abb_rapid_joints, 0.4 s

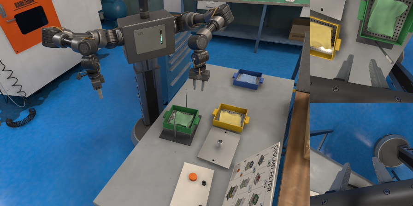R joints 136 58 -130 124 -78 19 -121, 412 -407 292, 0 0 -100, -100 -1 0, 49. L joints 113 18 -117 98 -68 19 -54, 541 159 244, 0 0 -100, -66 -75 0, 36. Torso joints 797. Base. Camera 1496 -347 1041, -75 18 -64, 30 95 -9
T_ROB_R: MoveAbsJ [136.1,58.2,-129.5,124.0,-78.4,19.5,-120.6], vmax, fine, tool0;
T_ROB_R: g_MoveTo 48.7;
T_ROB_L: MoveAbsJ [113.4,18.4,-116.6,97.6,-68.3,19.5,-53.7], vmax, fine, tool0;
T_ROB_L: g_MoveTo 35.5;
Set_torso [796.5];
Set_base [0.0,0.0,0.0];

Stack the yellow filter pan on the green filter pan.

T_ROB_R: MoveAbsJ [136.1,58.2,-129.6,124.0,-78.4,19.5,-120.7], vmax, fine, tool0;
T_ROB_L: MoveAbsJ [109.9,24.6,-123.2,91.6,-64.8,17.5,-68.7], vmax, fine, tool0;
